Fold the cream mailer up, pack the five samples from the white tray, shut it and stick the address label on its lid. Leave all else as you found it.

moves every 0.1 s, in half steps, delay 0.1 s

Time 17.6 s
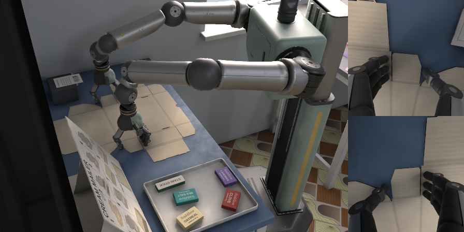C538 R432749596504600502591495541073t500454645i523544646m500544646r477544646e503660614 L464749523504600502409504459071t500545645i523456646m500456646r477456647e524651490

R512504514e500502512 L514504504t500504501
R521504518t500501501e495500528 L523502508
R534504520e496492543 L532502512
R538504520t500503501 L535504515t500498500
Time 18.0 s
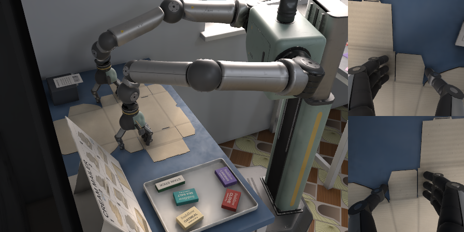C538 R435749598504600501591496541075t500451645i523544646m500544646r477544646e502657622 L467749525504600502409504459078t500551645i523456646m500456647r477456647e525650488

R539504517t500505500 L537504514t500496500
R539504517 L537504514t500494500
R538504516t500506500 L534504513t500496500i500501500m500501500r500501500
R538504516t500506500 L534504513t500492500i500503500m500503500r500503500
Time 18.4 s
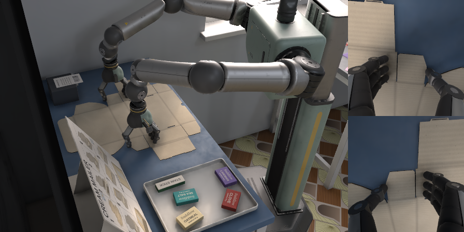C538 R442749601503600501591496541075t500452645i523544646m500544646r477544646e503652634 L474749528503600502409504459077t500551645i523456646m500456647r477456647e526650484

R536504517t500506500 L536504512
R536504517t500507500 L537504514t500492500i500503500m500503500r500503500
R533504514 L534502511t500492500i500503500m500503500r500503500
R518502508 L519500506i500503500m500503500
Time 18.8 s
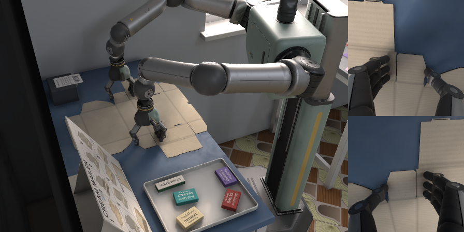C538 R448749604503600501591496541073t500454645i523544646m500544646r477544646e504650643 L480749530504600502409504459070t500547645i523459646m500459647r477459647e528649481

R503494501t500503500i500498500m500498500r500498500 L502490499t500493500i500503500m500503500r500503500
R500474500t500500501i500495500m500495500r500494500 L503454505497500504500t500494500i500504500m500504500r500504500e507466505
R507454501499500503500t500498500i500491500m500491500r500491500 L517418518493500513500t500494500i500504500m500504500r500504500
R520446496498500505500i500489500m500489500r500489500 L543428545493500517500t500493500i500505500m500505500r500505500
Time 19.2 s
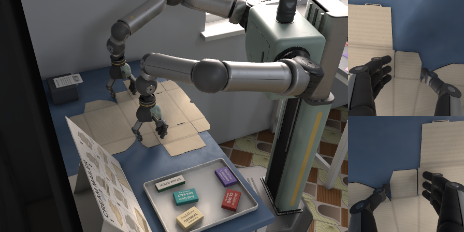C538 R448744604503600501591497541067t500455645i523540646m500540646r477540646e505647644 L481740532500600500409500459059t500540645i523463646m500463647r477463647e530642481

R528454489497502504500i500488500m500488500r500488500 L564464568492500515500t500498500i500502500m500502500r500502500e504460528
R532474476499500503500i500488500m500488500r500488500 L571488580492500515500t500496500i500504500m500504500r500504500e496460552
R535494467499500503500i500488500m500488500r500488500 L570498583492500515500t500495500i500505500m500505500r500505500
R539506463497500504500t500508500i500498500m500498500r500498500 L569500581492500515500r500505500e486482571
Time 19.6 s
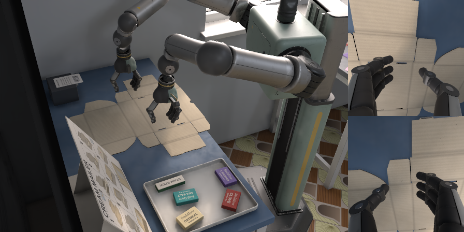C538 R455738600500600500591500541054t500454645i523526647m500526646r477526646e507643648 L495735549487599494410486460051t500535645i523467647m500467647r477467647e530635490

R541510462497500504500t500523497i500494498m500494498r500494498 L572498582492500515500t500495500i500505500m500505500r500505500e493466592
R542512464497500504500t500503500i500498500m500498500r500498500 L574496581492500515500t500495499i500503500m500503500e499466603
R542512464497500504500t500501500i500496500m500496500r500496500 L574498581492500515500t500483495i500509498m500509498r500509498e495490600
R541512462498500505500t500498501 L574500581492500515500t500498500i500502500m500502500r500502500e496508609
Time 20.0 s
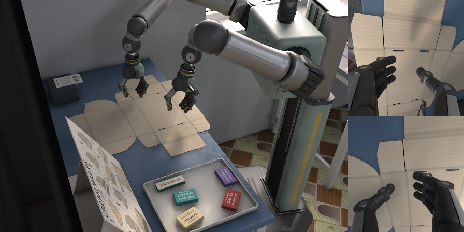C538 R463741592497600498591503541041t500464645i523522646m500522646r477522646e507644649 L510735567475596489412473461039t500528644i523472646m500472646r477472646e529629512

R538512461t500504501 L573504576492500515500t500492498i500505499m500505499r500505499e506506615
R541512462497500504500t500509500 L579518566492500515500t500506502i500497501m500498501r500497501e514508622
R538510466497500504500t500511500 L577528549494500515500e514526609
R524506478499500503500t500505499i500499500m500499500r500499500 L551520527496500509500m500497501e505528563
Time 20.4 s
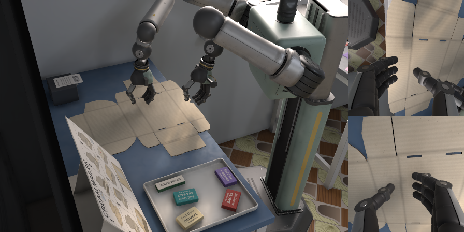C538 R471743584494600497591507540034t500469645i523521646m500521646r477521646e506646648 L526738582464592484416461463035t500527644i523473646m500474646r477473646e531632537

Rt500515496i500492498m500492498r500492498 Lr500499500
Rt500501500i500500501m500500501r500500501 L501500497m500499500
Rt500503501i500502501m500502501r500502501 L501500497
Rt500504500i500501500m500501500r500501500
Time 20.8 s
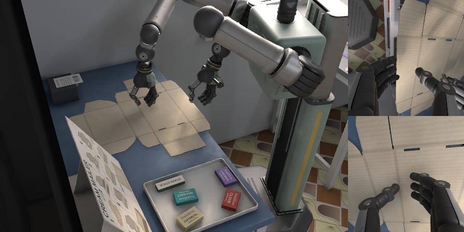C538 R472744583494600497591507540025t500476644i523519646m500519646r477519646e506646647 L528739583463591483416460463039t500529645i523472647m500472647r477472647e531634540

Rt500501501i500502500m500502500r500502500
R502498499 L504498498
R499498498 L504498498
hold
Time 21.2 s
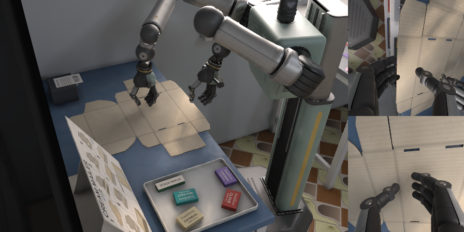C538 R472744583494600497591507540025t500477645i523520646m500520646r477520646e506646647 L529739583463591483416460463039t500529645i523472647m500472647r477472647e531634540

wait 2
R502498495 L501498497 B500500499
R497498490500498500500 L498498496500498500500 B499502495
R494498485500496500500 L493498492501496502500 B497504490
R491498480500494500500 L492498489501494502500 B496505486
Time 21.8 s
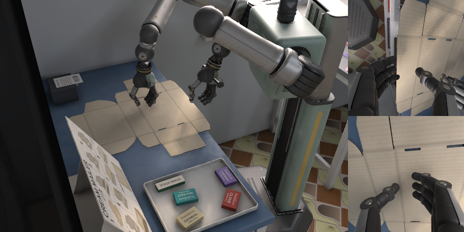C538 R471744583494600497591507540026t500477645i523521646m500521646r477521646e507646646 L528739583463592483416460463039t500529645i523472647m500472647r477472647e531633540

R490496473501492502500 L491498487500494500500 B495506483
R486498471501492502500 L489498488500492500500 B494507481
R487498473500494500500 L487498489500492500500 B494507482
R490498473500494500500 L489498488500494500500 B495506483
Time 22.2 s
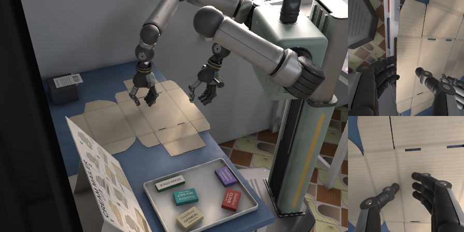C538 R471744583493600497591507541026t500477645i523521646m500521646r477521646e511646644 L529739583463591483416459463039t500529645i523472647m500472647r477472646e531634540

R490498478498494501500 L490500490500494500500 B496505485
R492498486 L492500493 B497504488
R498498492500498500500 B498502494
L501498497
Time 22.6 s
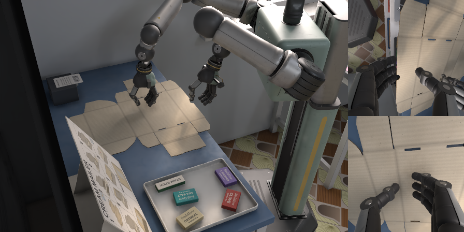C538 R472744583494600497591507540026t500477645i523521646m500521646r477521646e516647642 L529739583463591483416460463039t500529645i523472647m500472647r477472647e531634540

hold
hold
R502506499 L504522503e507502517
R504516500 L506542506499500503500
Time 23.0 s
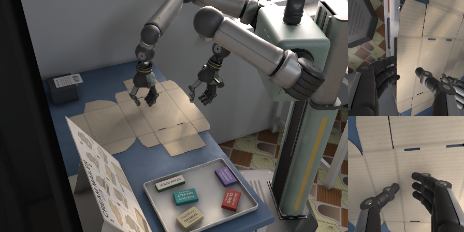C538 R472744583494600497591507540026t500477645i523521646m500521646r477521646e516647642 L529739583463591484416460463039t500529645i523472647m500472647r477472646e532634541

R504530500 L506530506
R503540501
R501528497
Ri500502501r500502501
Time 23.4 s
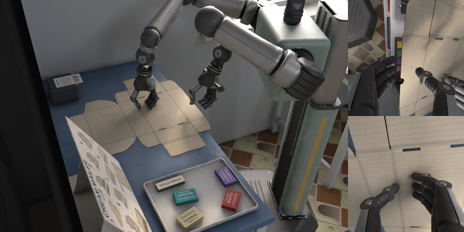C538 R472748583494600497591507540025t500477645i523519645m500519645r477519645e515650641 L530745584462591483417458464039t500529645i523472647m500472647r477472646e532636545

R499524498500498500500i500503502m500503502r500503502
hold
Ri500504503m500503503r500504503 L499500498
Rm500504503
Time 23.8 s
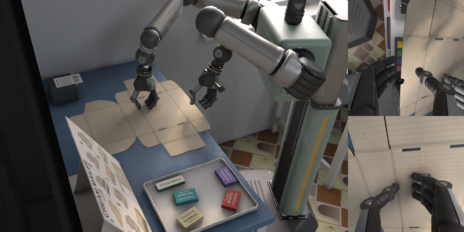C538 R472748583495600497591506541025t500477645i523520645m500520645r477519645e515650641 L530745584462591483417458464039t500529645i523472647m500472647r477472646e532636544

Ri500504503r500504503
Rm500504503r500505503 L497500499
Ri500504503 L496500497
Rm500504503
Ri500504503
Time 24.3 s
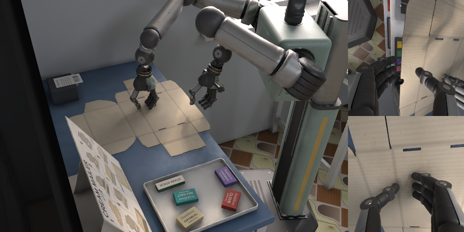C538 R472748583495600497591506541026t500477645i523520646m500520646r477520646e515649641 L529745584462591483417458464039t500529645i523472647m500472647r477472646e532636544

Rr500505503
Ri500505502m500504502
L498506496
Rm500505502r500506502 L498520492
L496528489500498500500
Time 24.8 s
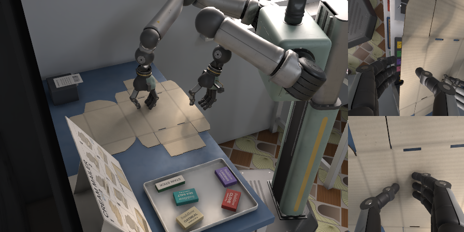C538 R472748583495600497591506541026t500477645i523521647m500521647r477520647e515649641 L529747583462591483417458464039t500529645i523472647m500472647r477472646e531637544

L490526485
L480516484
L473506483
R504528500 L477496487501500502500
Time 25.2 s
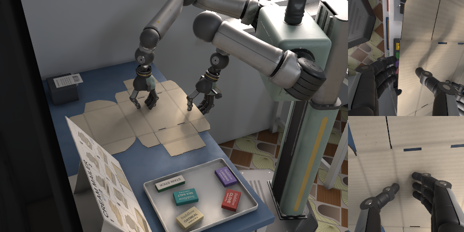C538 R472748583495600497591506541027t500477645i523521647m500521647r477521647e515649641 L525751580462591482417458463039t500529645i523472647m500472647r477472646e530639542

L489486492499500503500
L496478497e509476500
Rr500506502 L496470497i500501500e517458498
L494462497501500497500e517452486
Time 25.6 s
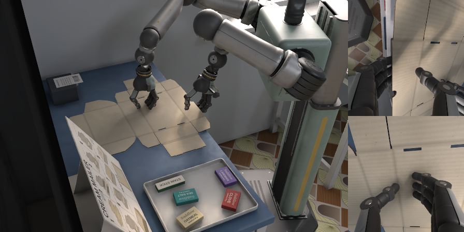C538 R472748583495600497591506541026t500477645i523521647m500521647r477521647e515649641 L524747579461590482418457463040t500529645i523471647m500471647r477471647e531634541

L490456494503498496500e510458472
L482452492503498496500i500503499m500502499
L475454488502500495500
L467458486502500495500m500503499r500503499
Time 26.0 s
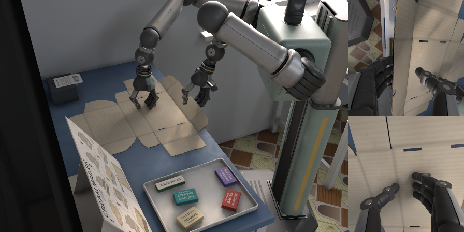C538 R472748583495600497591506541027t500477645i523521647m500521647r477521647e515649641 L520738578463592483417460462041t500529645i523471647m500470647r477470647e533627534

L458462482504500495500i500504499
L452470478504500495500m500504499
L447482474502500495500r500504499
Ri500505502r500507502 L447494474502500495500i500505499m500505499
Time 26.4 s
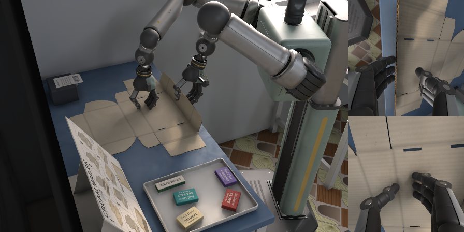C538 R472748583495600497591506541026t500477645i523521647m500521647r477521647e515649641 L511732573467593485415463462041t500529645i523471647m500471647r477470647e532624524

L447502474503500496500r500505499
Rm500505502 L451512477503500496500
L458520482
L466524484501500497500i500504499m500504500r500504500
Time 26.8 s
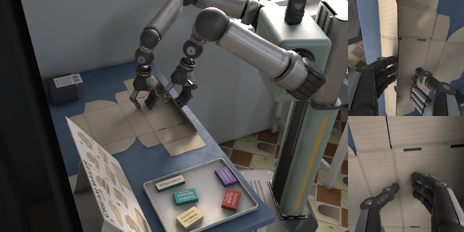C538 R472748583494600497591506541027t500477645i523521647m500521647r477521646e515649641 L501734569470594486414467461039t500529645i523472646m500472646r477472646e529627517

Ri500505501 L474526487501500497500r500504500
L480526488501500497500e494512497
L484526491
Rm500505502 L484530491500498500500i500501500
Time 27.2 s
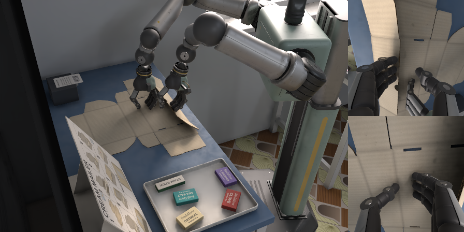C538 R472748583494600497591506541026t500477645i523521646m500521646r477521646e515650641 L497737567472595488413470461038t500529645i523474646m500473646r477473646e528628515

L482532492m500502500e485532497
Ri500506502r500508503 L484534491498498501500i500500501e485532497
L482536492i500499502m500500501r500501501
L481540490497498504500i500498502
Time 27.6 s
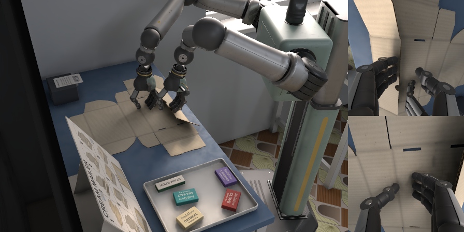C538 R472748583494600497591507541026t500477645i523520646m500520646r477520646e515650641 L497738567474596489412472461037t500529645i523475645m500474645r477474645e526631513

Rm500507503r500509503 L481542490i500497503m500499502
Ri500507503 L481542490r500500502
Rr500510503 Li500496504m500498503
Li500495504r500499503
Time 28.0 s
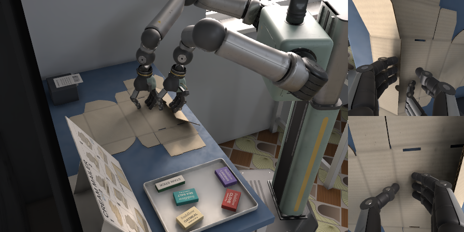C538 R472748583493600497591507541025t500477645i523520646m500520646r477520646e515650641 L497739567475596490412473461037t500529645i523475645m500474645r477474645e526632513

Ri500508503m500508503r500511503 Lm500497503
Li500494504m500497503r500499503
Li500494504m500497503r500498503
Ri500508503m500509503 Li500493504m500496503
Ri500509503r500512504 Li500493504
Li500493504
L494530497497498504500i500492504m500496503
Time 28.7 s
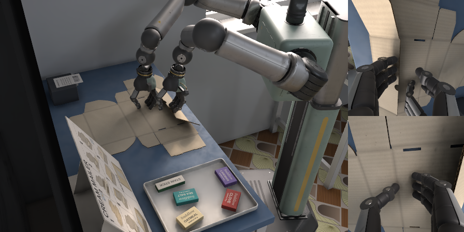C538 R472748583493600497591507541026t500477645i523521647m500521647r477520646e515650641 L496738567476596490412474461038t500529645i523474646m500473646r477473646e526632512

L511502503499498498500r500498503
L531476511502500495500r500498502
Ri500507502 L552458515502500492500i500501499m500494501
L566452505504500491500i500505497r500501498
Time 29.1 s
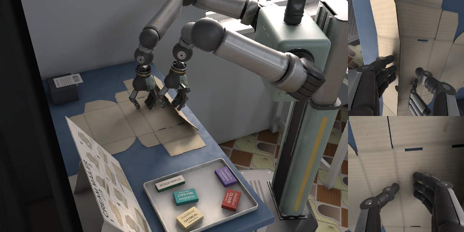C538 R471748582495600497591506541029t500477645i523524647m500523647r477523647e515649641 L502733569481598492411480460042t500529645i523467649m500470649r477470649e528629511

Ri500505502 L572460490503500489500m500500499
Rm500505502r500508502 L574468478505500488500m500503498
Ri500505502 L576472472506498485500e513482449
Ri500504502m500505502 L578482476504498486500t500497500i500504500m500507499r500505500e512486459
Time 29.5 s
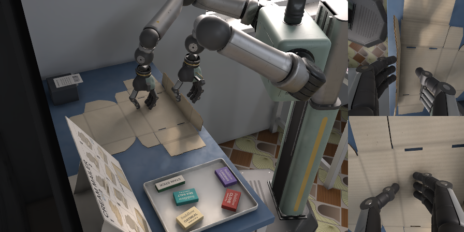C538 R471748582495600497591506541028t500477645i523523647m500523647r477523647e515649641 L518725565490599496410489459040t500529645i523472647m500472647r477472647e531624501

L580494484502500492500t500495500i500505500r500506500
Rm500504502r500508503 L584502491502500495500i500505500m500506500
L585504493502500492500t500495500i500504500
Ri500504502 L579516491502500492500t500494499i500503499m500504499r500504499
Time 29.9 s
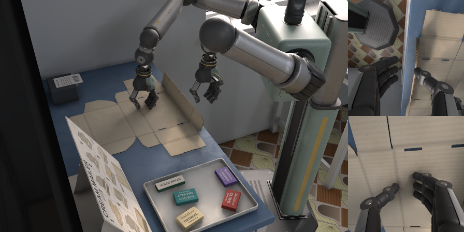C538 R472748583494600497591506541027t500477645i523522647m500522647r477522647e515649641 L537724563495600498409494459029t500525645i523477647m500478647r477478647e532623497

Rr500508503 L569534490501500493500t500499500i500501500m500501500r500501500
Ri500504501r500508502 L552554490502500495500t500497499i500502499m500502499r500502499e481532511
L527572490503500494500t500501500i500500501m500499500r500499500e476544506
L510562493e477544503
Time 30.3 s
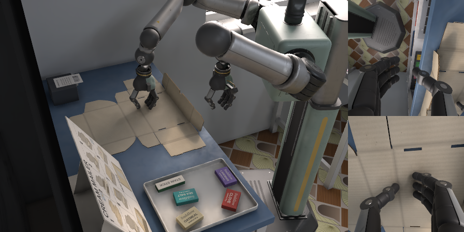C538 R472748583494600497591506541027t500477645i523522647m500521647r477521647e515649641 L548735561499600500409499459025t500522644i523479646m500479646r477480646e528630499

Rm500505502 L503530496501500497500t500501501
L500508500
Ri500503502m500504502
hold
hold
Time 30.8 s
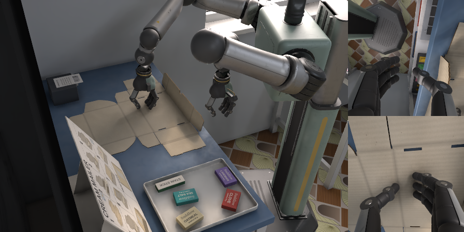C538 R472748583495600497591506541027t500477645i523522647m500522646r477521646e515649641 L548739560500600500409500459027t500523645i523478647m500478646r477479646e526633499

Rm500504502r500508503
hold
L498500501
Ri500503502
Rr500508503
hold
L496498502t500502499i500499499m500499500r500498500
L476482515497500506500t500505499i500495499m500495500r500495500
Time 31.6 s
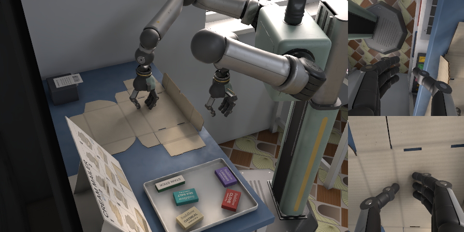C538 R472748583495600497591506541027t500477645i523521647m500521646r477521646e515649641 L548739561500600500409500459027t500523645i523478647m500478646r477479646e526633499

L452464529492500515500t500506500i500494500m500494500r500494500
L440454537490500519500i500495500
Rm500504502 L439454538491500521500
L438460536493500520500e527454554
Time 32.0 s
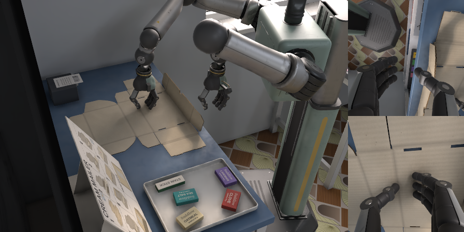C538 R472748583495600497591506541027t500477645i523521647m500521646r477521646e515649641 L537731567489599495410488459037t500528645i523473647m500473646r477473646e530625509

L438472536493500520500e536448562
L441500534490500519500e526472572
L444526531490500519500e508506573
L442538518493500520500e497522561
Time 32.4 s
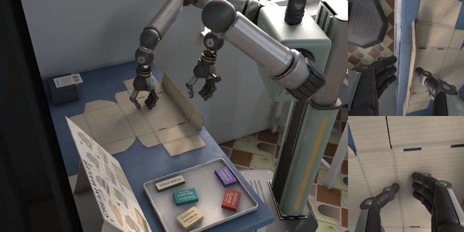C538 R472748583494600497591506541026t500477645i523521647m500521646r477521646e515650641 L524728574475596488413472460039t500529645i523473647m500472646r477473646e535619524

L443536504494500519500e496520543
L447518490
L454498482
L455494477502500499500
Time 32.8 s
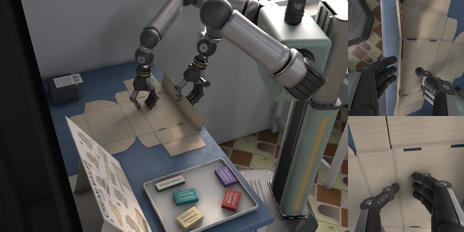C538 R472748583495600497591506541026t500477645i523521647m500521647r477521646e515649641 L512733575466593484416462462039t500529645i523472647m500472646r477472646e534622527

L454498477503500496500
Rr500509503 L457506480
L463512482501500497500
L469514485503500496500e485520476
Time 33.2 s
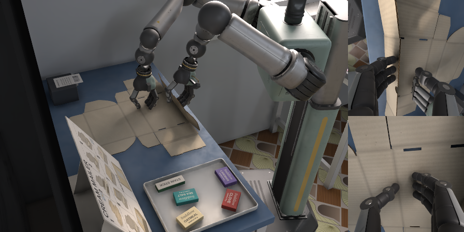C538 R472748583495600497591506541026t500477645i523521647m500521647r477521646e515649641 L503734570468593485415464461040t500529645i523472647m500471646r477471647e531624522

L473516488m500501500r500502500e484522479
Rm500505502 L478516489502500499500
L485516492m500502500r500503500
L487514493500500500500
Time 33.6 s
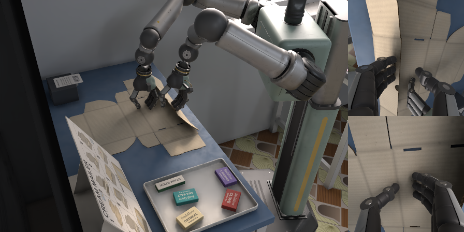C538 R472748583495600497591506541026t500477645i523521647m500521647r477521646e515649641 L498737568470594486414467461040t500529645i523472647m500471647r477470647e529627518

L487514493r500504500
L490512494500500500500
Lr500505499
Rr500510503 Lm500503500
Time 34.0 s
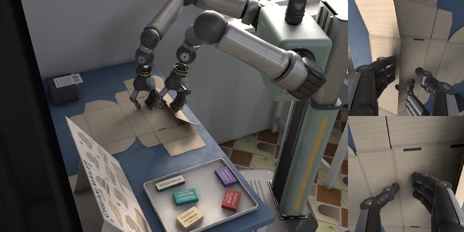C538 R472748583494600497591506541026t500477645i523521647m500521646r477521646e515650641 L497738568471595487413468461040t500529645i523471646m500471646r477470647e528628517

Li500502500r500506499
hold
Ri500504502 L492512493r500506500
L492514493i500502501m500503501r500507500
L491516491m500503501
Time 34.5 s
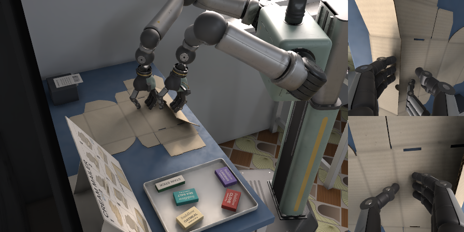C538 R472748583494600497591506541026t500477645i523521647m500521647r477521646e515650641 L497738568471595488413469461040t500529645i523472646m500472646r477471647e528628517

Rm500506502 L488520491498498501500m500503501
L487522489
Rr500511503 L487524489
Ri500505502 L487526489r500507499
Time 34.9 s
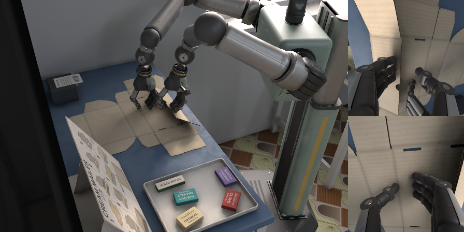C538 R472748583494600497591507541026t500477645i523521647m500521646r477521646e515650641 L497738568473596488413470461039t500529645i523473646m500472646r477471647e528629516

L484530488
L484534488i500500501
L482536487
L481538485i500499502
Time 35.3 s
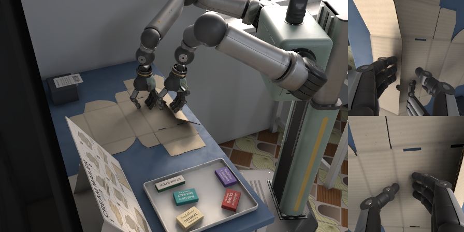C538 R472748583494600497591507541026t500477645i523521647m500521646r477521646e515650641 L497739568474596489412471461037t500529645i523474646m500474646r477473646e527629516

Rm500507502 L481540485i500498502m500500502
Rr500512503 Li500497502m500499502r500504501
Ri500506502 Li500496503
Lm500498503
Rr500513503 Li500495503r500503502
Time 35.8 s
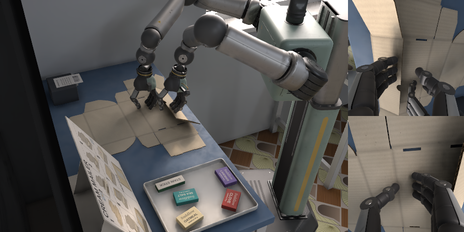C538 R472748583493600497591507541026t500477645i523520646m500520646r477520646e515650641 L497739568474596489412472461037t500529645i523475645m500474645r477473646e527630515

Rm500508502 Li500495504m500497504
Li500494504r500503502
Ri500507502 L482538487m500497504r500503502
L490528490494498510500i500494503m500496503
L497514495i500493503r500503501
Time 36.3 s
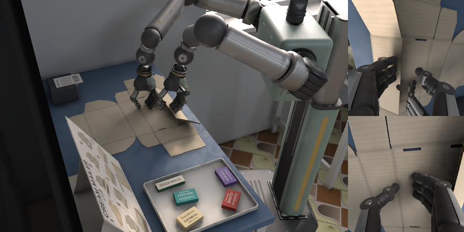C538 R472748583494600497591507541026t500477645i523521646m500521646r477521646e515650641 L497739568473596489413471461038t500529645i523474647m500473647r477473647e527629516

Rm500508503r500513504 L506504499494498510500
Rr500513503 L513492502m500496502r500503500
L513488502495500507500i500500499
Rr500511503 L508488502495500507500i500504498m500498500
